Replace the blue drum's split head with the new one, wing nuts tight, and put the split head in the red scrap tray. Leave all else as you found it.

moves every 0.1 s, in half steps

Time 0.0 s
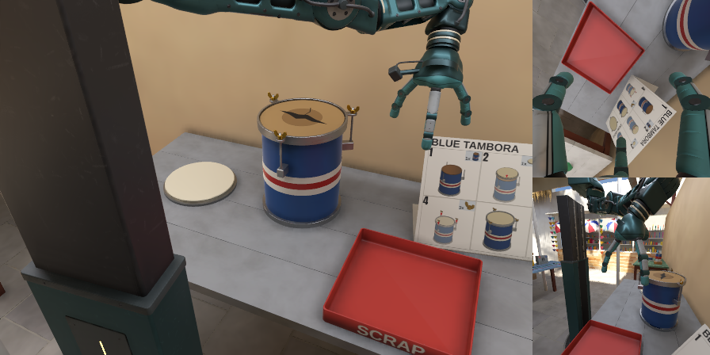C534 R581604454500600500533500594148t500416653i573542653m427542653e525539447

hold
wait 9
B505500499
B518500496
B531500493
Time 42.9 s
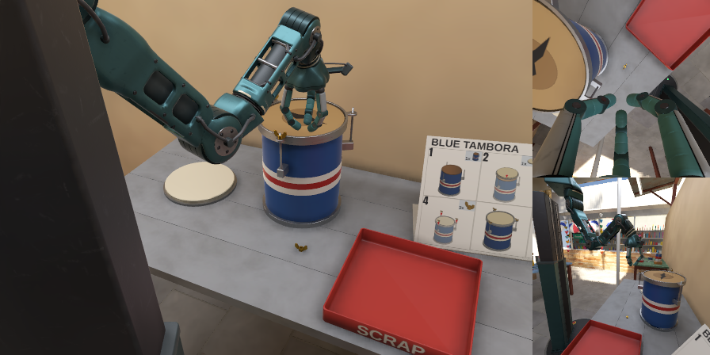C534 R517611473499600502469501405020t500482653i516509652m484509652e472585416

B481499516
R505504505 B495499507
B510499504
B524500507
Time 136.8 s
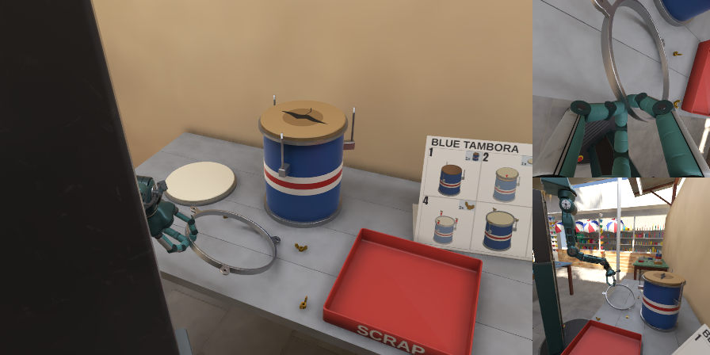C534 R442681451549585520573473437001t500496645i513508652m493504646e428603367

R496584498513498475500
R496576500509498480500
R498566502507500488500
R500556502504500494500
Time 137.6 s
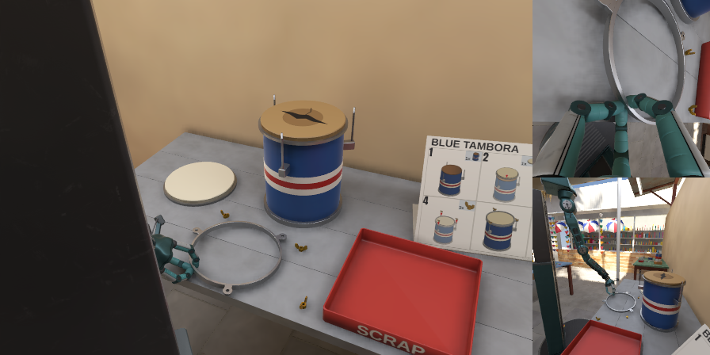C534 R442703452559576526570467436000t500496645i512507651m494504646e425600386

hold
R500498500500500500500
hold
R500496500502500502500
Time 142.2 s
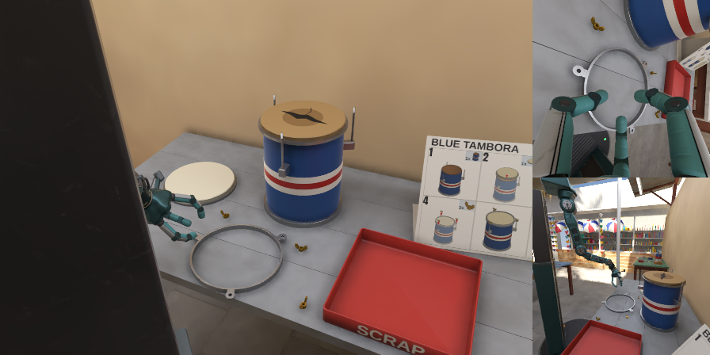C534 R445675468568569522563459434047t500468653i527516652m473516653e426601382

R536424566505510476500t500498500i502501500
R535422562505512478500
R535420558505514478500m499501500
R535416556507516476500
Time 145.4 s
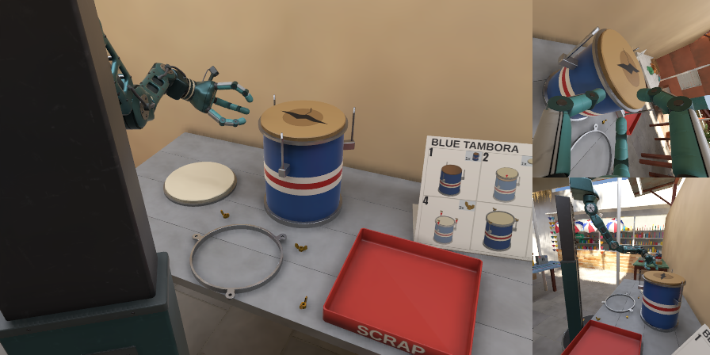C534 R479626528593534488506453412054t500465653i531518653m470517653e423589455

R499502504
hold
hold
hold
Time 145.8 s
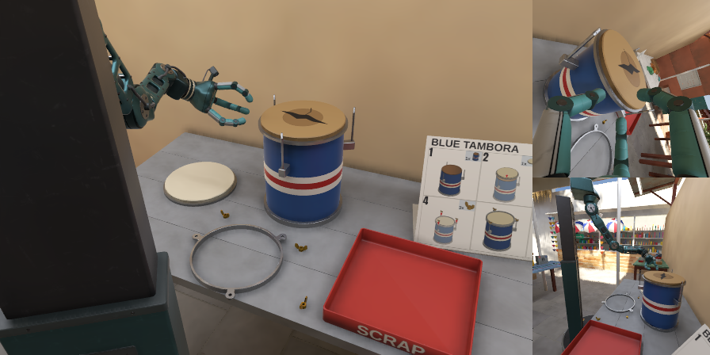C534 R479626528593534488506453412054t500465653i531518653m470517653e423589455

hold
hold
hold
hold
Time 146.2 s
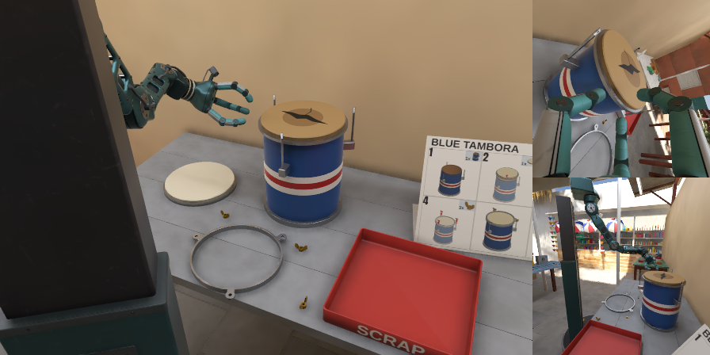C534 R479627529593534488506453412054t500465653i531518653m470517653e423589455

hold
hold
hold
R504518501
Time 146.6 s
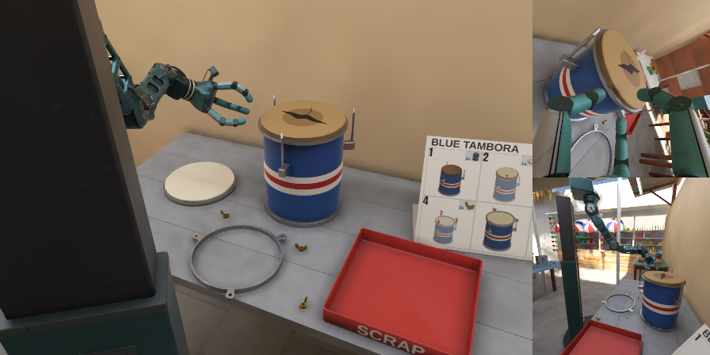C534 R479627529593534488506453412054t500465653i531518653m470517653e423589455

R510536503
R523544503
R533540502
R534528500
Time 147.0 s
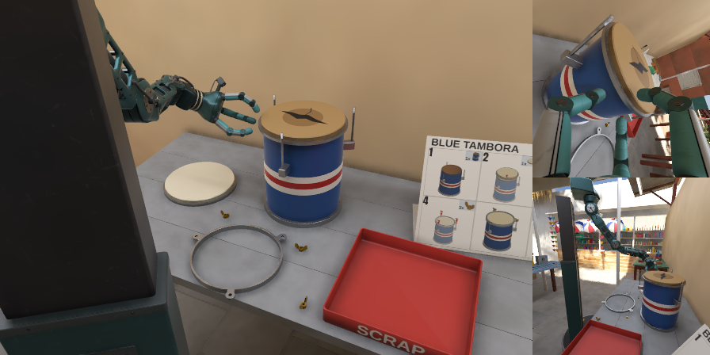C534 R483635529593534487505453412054t500465653i531518653m470517653e425587458

R530512496
R522502497
R516500496
R508500499
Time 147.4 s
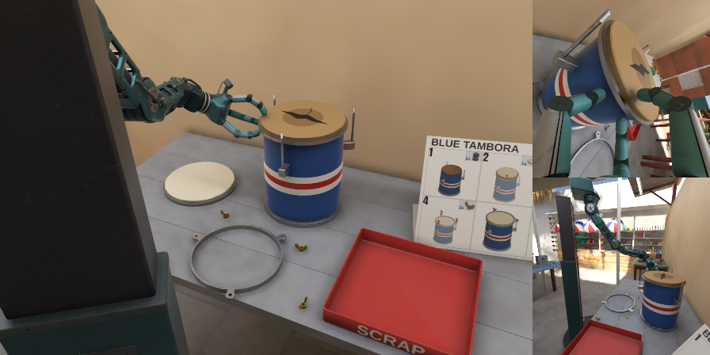C534 R488636528593534488505453412054t500465653i531518653m470517653e427586458

hold
hold
Rt500504500i498499500m503498500
Rt500506500i496497500m505497500
Rt500506500m505497500
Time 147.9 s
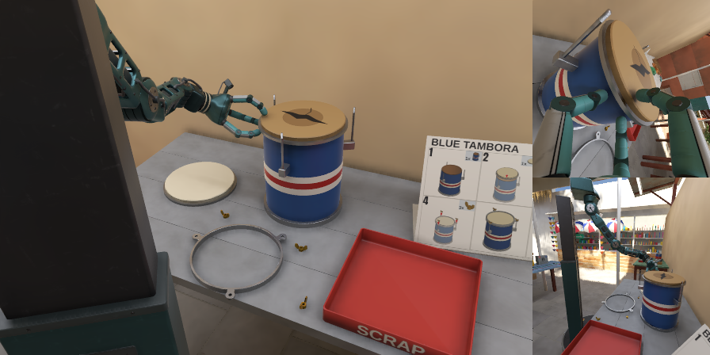C534 R489636528593534488506453412049t500468653i529517652m472516653e427586458

Rt500506500i496497500m505497500
Rt500506500i496497500m505497500
Rt500506500i495497500m505497500
R500500500t500506500i500500499m506497500
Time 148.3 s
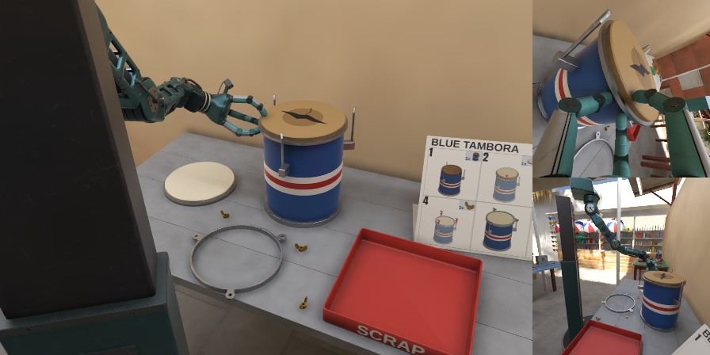C534 R488636528593534488506453412035t500476653i526515653m479512653e427586458

Rt500506500m506497500
Rt500506500i501500500m506497500
Rt500506499m506497499
Rt500506499m506497499
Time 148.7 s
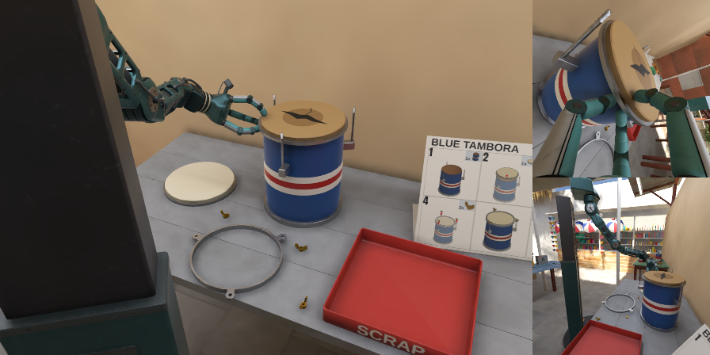C534 R488636528593534488506453412027t500483653i527515653m485509653e427586458

Rt500505500m505497500
Rt500504500m504497500
Rt500504500m505497500
Rt500505500m505497500
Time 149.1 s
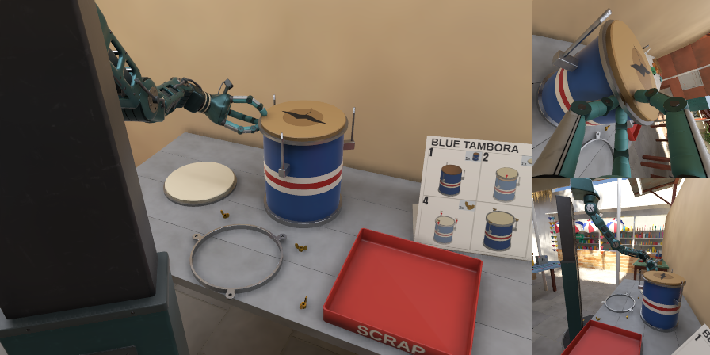C534 R488636528593534488506453412020t500488653i527516653m490506653e427586458

Rt500505500i500500499m506497499
Rt500506500m506496499
Rt500507497i490494497m509495495
Rt500519488i473484487m525486481
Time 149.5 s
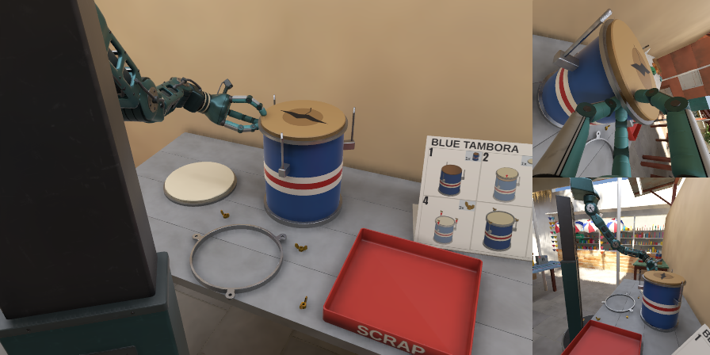C534 R488636528593534488506453412014t500492653i527515652m493504653e427586458

Rt500529477i459477473m536479463
Rt500530475i459476470m537479460
Rt500524482i465480478m531482470
Rt500522484i468481481m529483474
Rt500522485
hold
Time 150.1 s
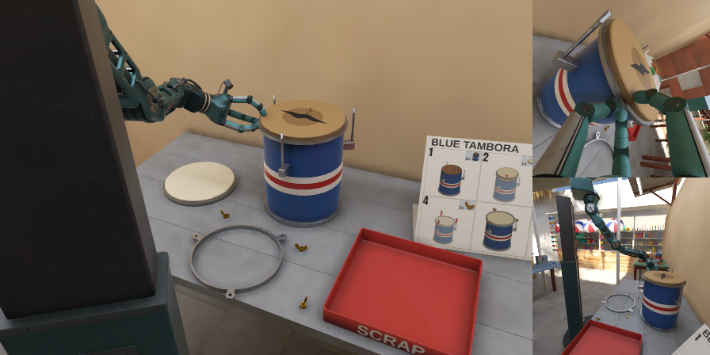C534 R488636528593534488505453412011t500494651i525515652m495503652e427586458

R500498500500500502500
R502486500501500508500
R502472500502500514500
R506450497503500522500t500524483i466480479m531482472
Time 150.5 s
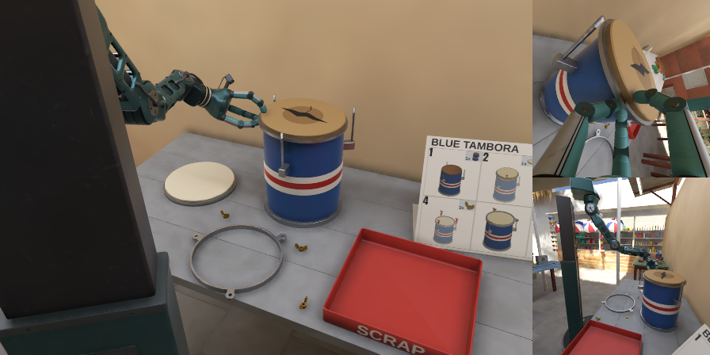C534 R488634529592538488507454412011t500494651i525515652m495503652e427587457

R512434496504500530500t500523484i467481480m530483473
R522422497504500534500t500524483i466480479m531482472
R526420497505500536500t500527480i463478475m534481466
R528416498505500536500t500529477i459477471m536479461
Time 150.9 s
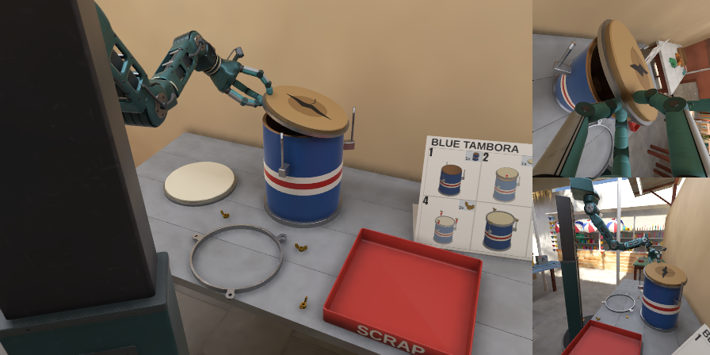C534 R492619528581558489518459410011t500494651i525514651m495503652e432588455

R530416498505502538500t500531476i458476469m538478459
R534414496505502540500
R536414495505500540500t500530476
R536414495505500538500
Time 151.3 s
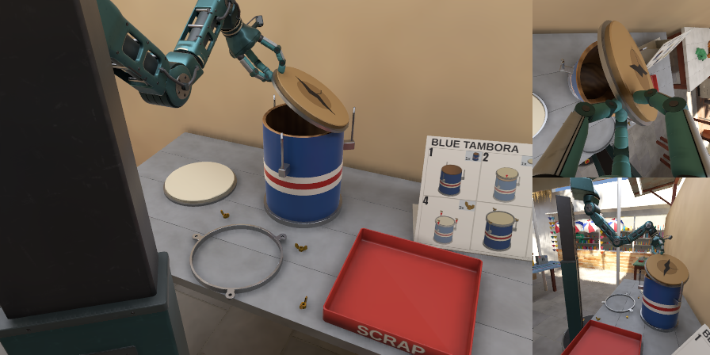C534 R500599527559580492529470409010t500494651i525514651m495503651e444580462

R540416495505500538500
R544418494505500538500
R548422494505500538500
R552428493505502540500t500529478i460477472m536479463
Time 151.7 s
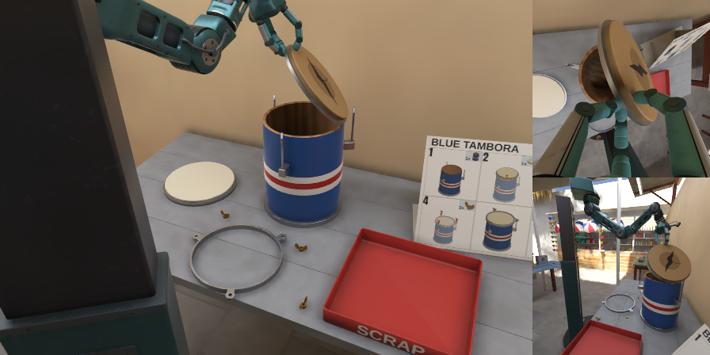C534 R509582526535593495535482408010t500494651i525514651m495503651e461564467

R558432493505502540500t500524483i466480479m531482471
R561434492507500537500t500522485i469482481m529483474
R559434490507500535500t500523484i467481479m530482472
R543432490506500528500t500526481i463479474m533481467
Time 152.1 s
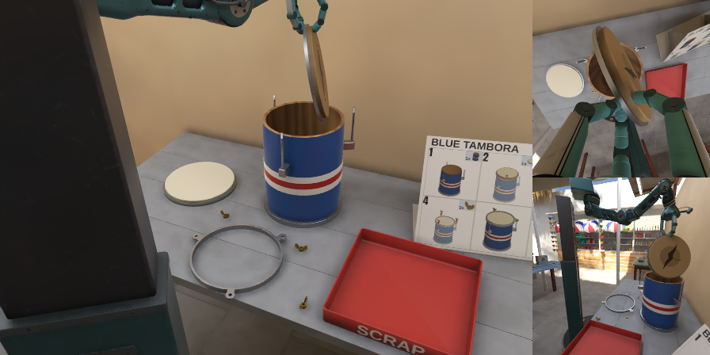C534 R520571525511599498538494408010t500494651i524514652m495503651e478541467

R528432494504500518500t500529478i460477470m536479462
R512446498t500530476i459476468m537478459
R504460499
R498480502
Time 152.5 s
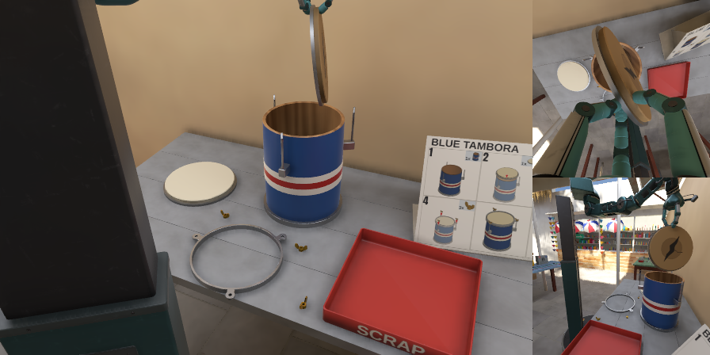C534 R523558524503600500538499408009t500495650i524514652m495503651e483526466

R500492502
R500500500
hold
hold
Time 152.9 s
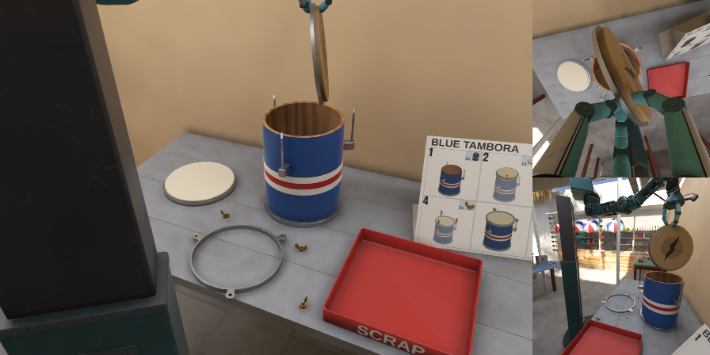C534 R524558524504600500538499408009t500495650i524514652m495503651e483525466

hold
hold
hold
R498498500
hold
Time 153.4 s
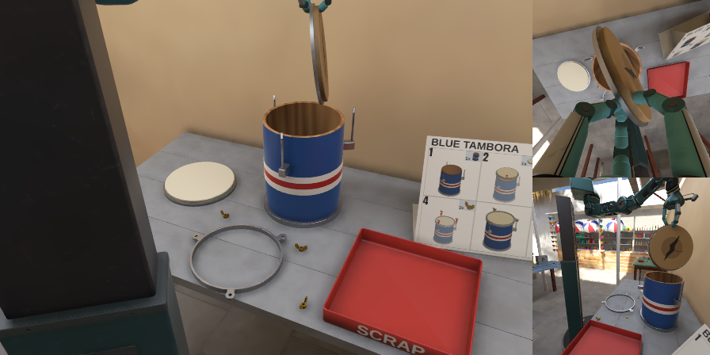C534 R523558524504600500538498408009t500495650i524514652m495503651e483525466

hold
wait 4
R510494483494508499500
R523490461488516498500
R540488438485526496500
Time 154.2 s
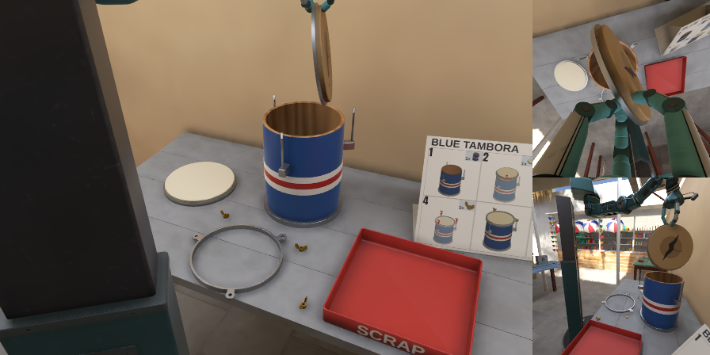C534 R526557520504600495533494406009t500495650i524514652m495503651e484524465

R553496423485532494500
R560514418493536491500
R559534422503534490500
R547556425509526493500
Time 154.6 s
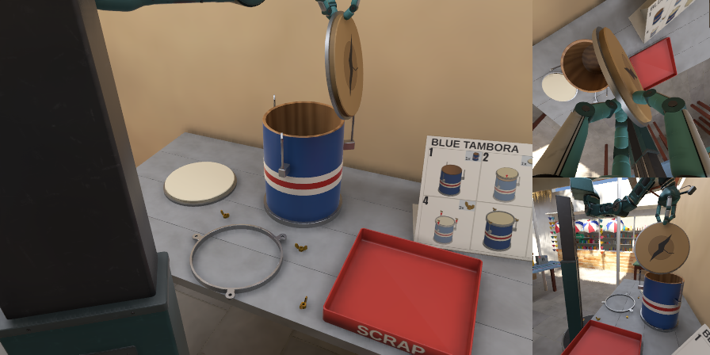C534 R538560503508599489508489401009t500495650i524514652m495503651e488533458

R535566431512518496500
R524566436510512501500
R515556446507508505500
R509542459503504506500
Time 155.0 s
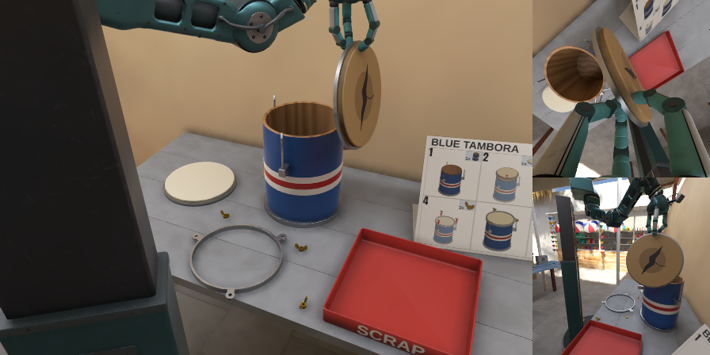C534 R544573490506600496498496400009t500495650i524514652m495503651e490549447

R504530471502502504500
R500516486
hold
hold
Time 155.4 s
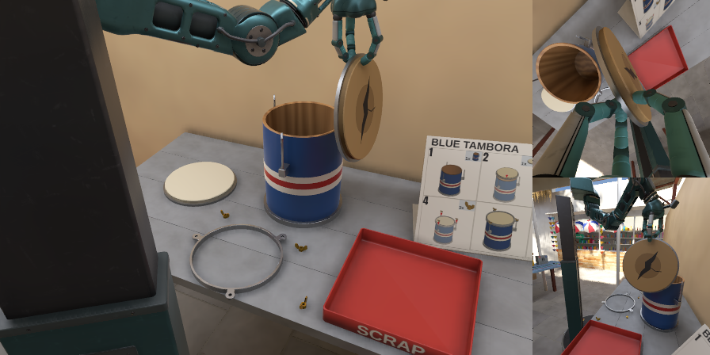C534 R544578486505600497497497400009t500495650i524514652m495503651e490552444

R500498500 B500500499
B501500493
B504500481
B507500466
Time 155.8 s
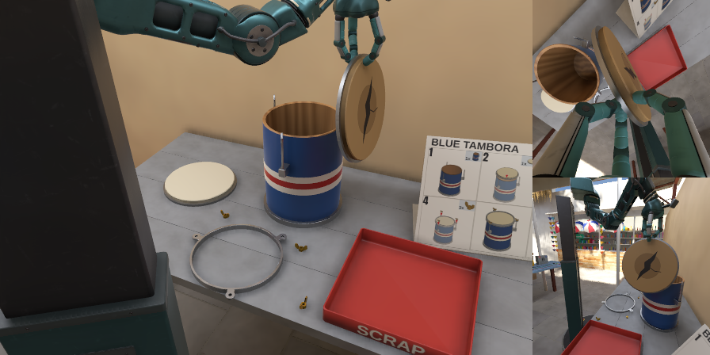C534 R546578484505600497495497400009t500495650i524514652m495503651e491552443

R502500500 B510500453
R502500500 B512499443
B514499435
B516499429
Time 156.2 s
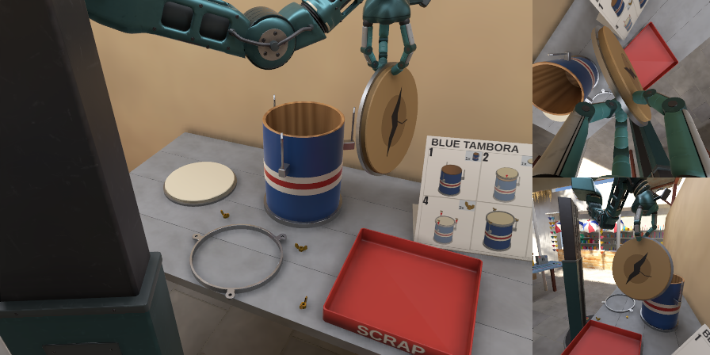C534 R560578468504600496479497402009t500495650i524514652m495503651e498552436

R499498498 B517499425
B516499423
B515499425
B515499429
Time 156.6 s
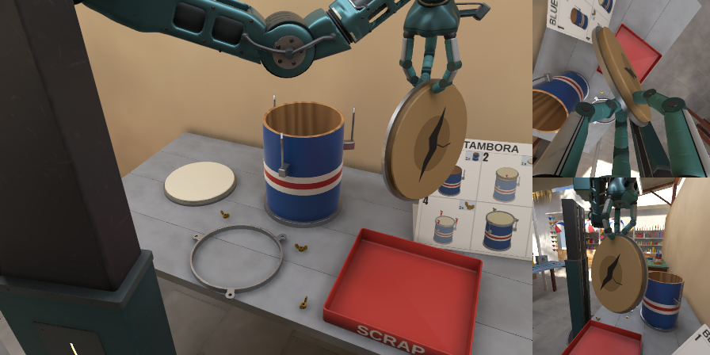C534 R572578446503600495460497408009t500495650i524514652m495503651e507552425

B514499437
B512499446
R498498501500500500500 B509499458
R498498501 B506500471
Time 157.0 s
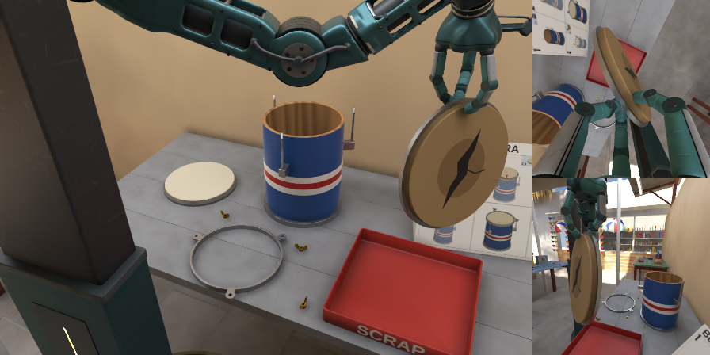C534 R579578423502600495444497417009t500495650i524514652m495503651e511552416

R498498501 B503500485
R497498503
hold
hold
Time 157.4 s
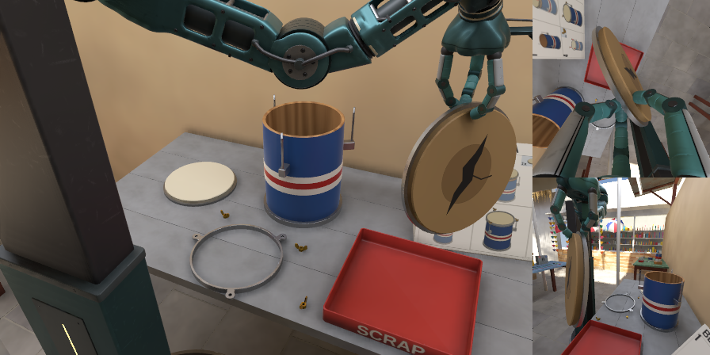C534 R580578418502600495441497419009t500495650i524514652m495503651e512552415

hold
hold
hold
hold
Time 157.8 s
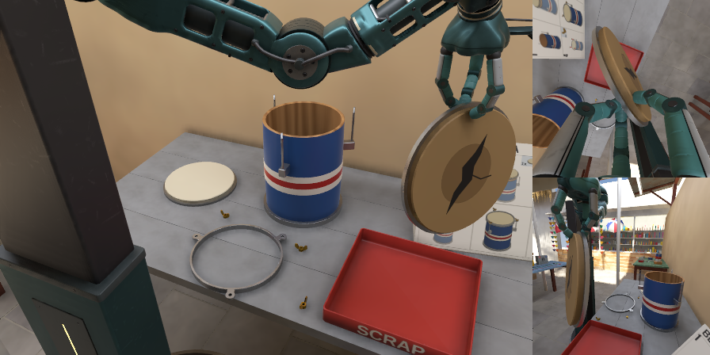C534 R580578419502600495441497419009t500495650i524514652m495503651e512552415

hold
R499504501
R499514501e500516500
R500526500e500528500
R500538500e500538500
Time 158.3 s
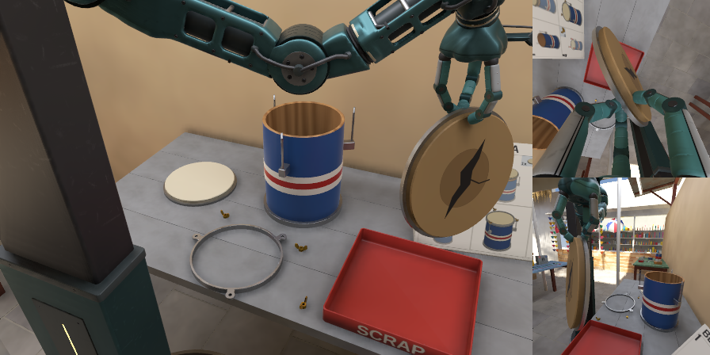C534 R580580419502600495441497419009t500495650i524514652m495503651e511555415

R500546500e500542500
R500550500e497546500
R500542500e500542500
R497542500e500542500
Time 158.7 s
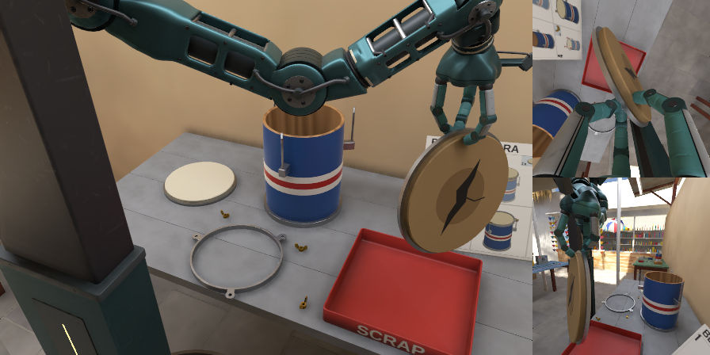C534 R580591419502600495441497419009t500495650i524514652m495503651e511564415

R497538500e500540500
R500536500e500538500
R500536500e501538499
R500538500e500538500
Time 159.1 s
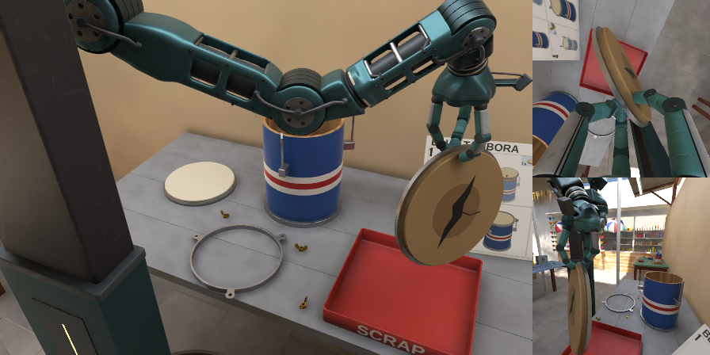C534 R580600419502600495441497419009t500495650i524514652m495503651e511573415

R500536500e500538500
R500538500e500540500
R499540501e500542500
R499540501e500542500
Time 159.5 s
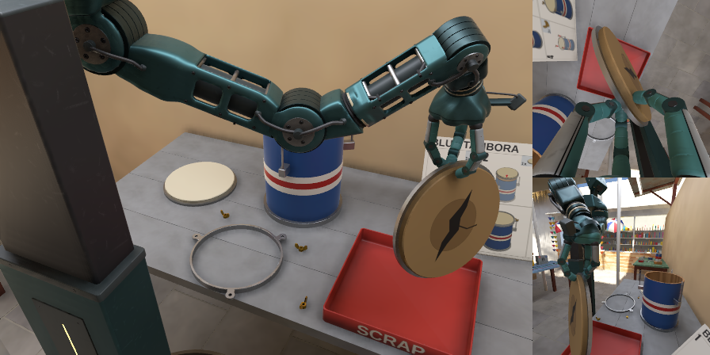C534 R580608419502600495441497419009t500495650i524514652m495503651e511582415

R500540500e500542500
R500540500e500542500
R500540500e500542500
R499540501e500542500
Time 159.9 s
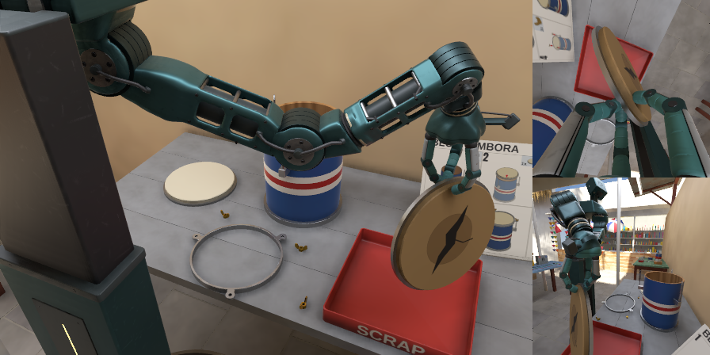C534 R580616419502600495441497419009t500495650i524514652m495503651e511591415

R499540501e500542500
R500536500e501538499
R499528499e504534499
R499514499e501522499
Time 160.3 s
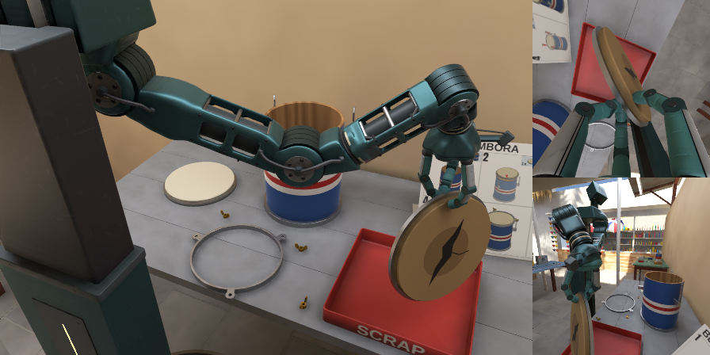C534 R580625419502600495441497419009t500495650i524514652m495503651e511599415

hold
R500498500
hold
hold
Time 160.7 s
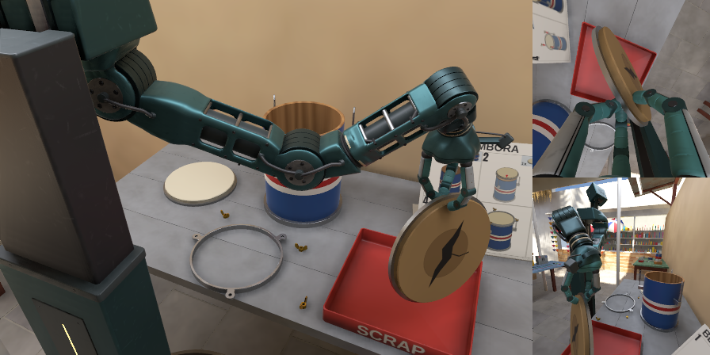C534 R580626419502600495441497419009t500495650i524514652m495503651e512600415

hold
hold
hold
R491514487
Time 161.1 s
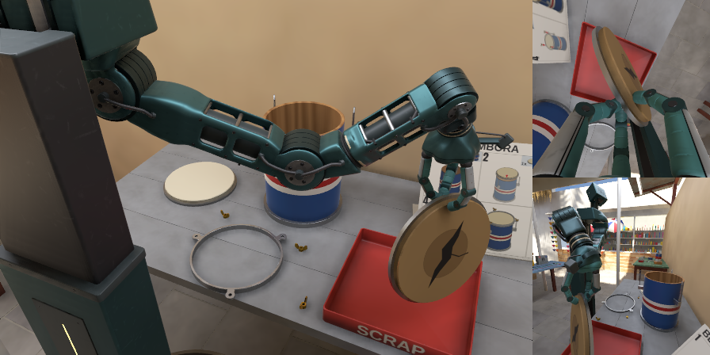C534 R580626419502600495441497419009t500495650i524514652m495503651e512600415

R483530475500502500500
R482552471
R484566476
R486574494496500498500
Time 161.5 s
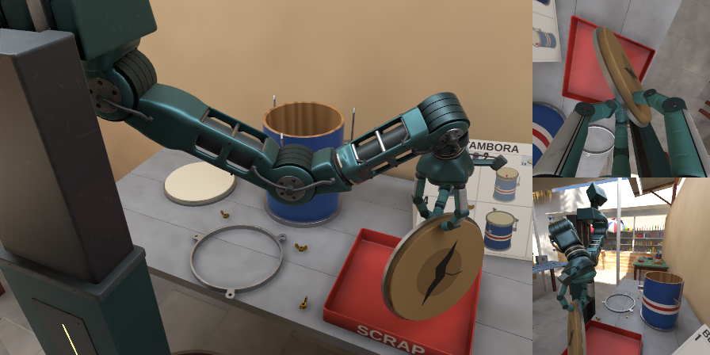C534 R577636413502600495440497420009t500495650i524514652m495503651e507608412

R489570515492500497500
R482560549483500493500
R470550572474500489500
R464554577468500488500
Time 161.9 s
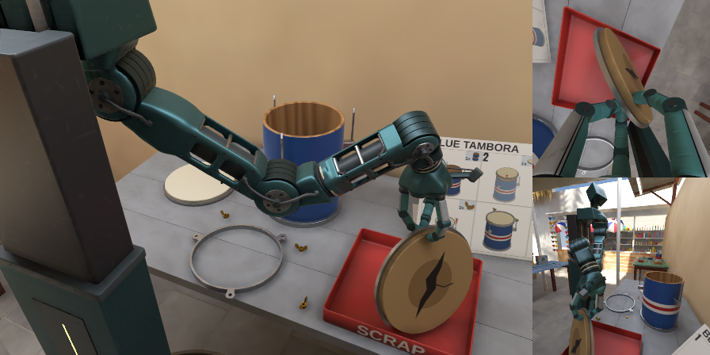C534 R574647420506599487440493420009t500495650i524514651m495503651e500620421

R466564570468502488500
R474568558468502488500
R479564548469500490500
R479568543469500490500i459477470
